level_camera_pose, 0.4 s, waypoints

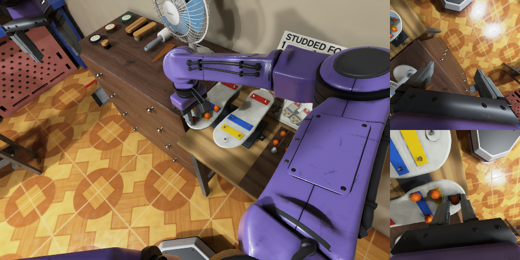R -70 512 392, 0 100 0, -72 0 -69, 28. L -383 264 442, 0 100 0, -100 0 -10, 94. Base. Camera 681, -10 83 55, 99 13 0
R483628348500600500428500431028 L404566360500600500400500490094 B500500500

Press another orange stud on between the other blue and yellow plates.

R485618348500600500428500430028
